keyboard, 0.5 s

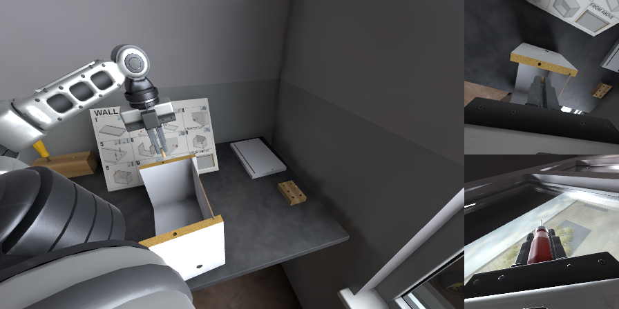R 443 269 -209, 47 -70 -53, 10 64 -76, 27. L -190 272 416, 8 100 0, 90 -7 43, 6. Base. Head 46 35. Camera 1313, 0 58 82, 100 0 0

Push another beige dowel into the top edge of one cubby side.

R> x10 L> a7 f4 w6 e1 j3 x6
